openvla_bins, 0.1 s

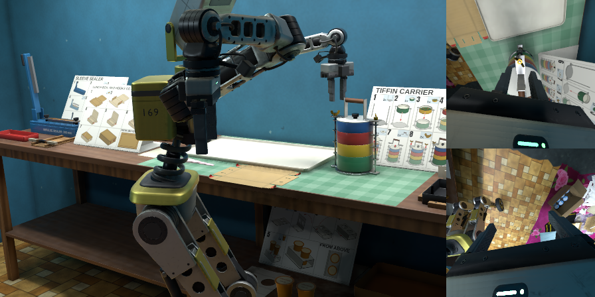R -30 -16 1063, 5 97 23, -13 24 -96, 110. L 401 -180 1994, 5 97 23, 88 -15 45, 36. Base. Camera 1349, -5 -97 -23

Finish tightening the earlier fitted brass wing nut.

128 128 128 128 128 128 255 127 132 130 127 118 125 84 128 128 128
